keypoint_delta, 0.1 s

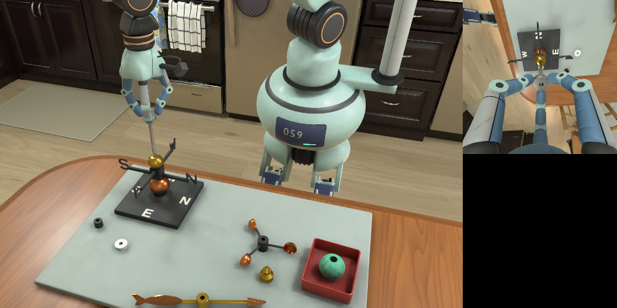R -183 448 776, -1 100 0, -80 -1 -60, 27, tips 0 -20 147, 21 11 147, -17 12 147. Base. Camera 720, 0 59 81, 100 1 0

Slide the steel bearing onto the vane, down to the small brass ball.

R499488499512501507490500490t500491499i505504500m493503499 B500500500
